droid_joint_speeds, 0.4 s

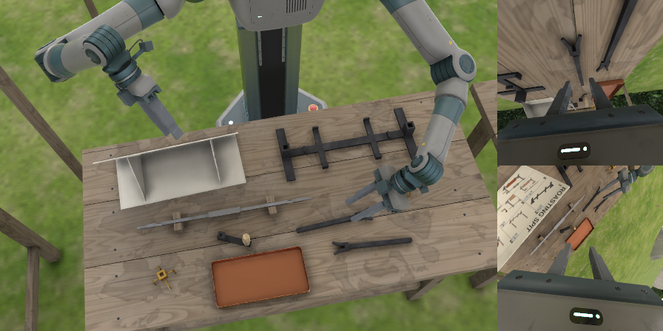R joints 57 69 -18 125 -82 95 101, 514 -354 448, 44 37 -82, 62 53 58, 46. L joints 52 35 -58 80 -86 66 120, 672 111 87, 4 -68 -74, 100 4 2, 46. Torso joints 787. Base. Camera 1157 -213 1492, -44 3 -90, 17 98 -5

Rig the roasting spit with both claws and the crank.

[0.00, 0.00, 0.00, 0.00, 0.00, 0.00, 0.00, 0.64, -0.02, -0.01, 0.00, -0.02, 0.01, -0.03, -0.01, 0.64, 0.000, 0.000, 0.000, 0.000]
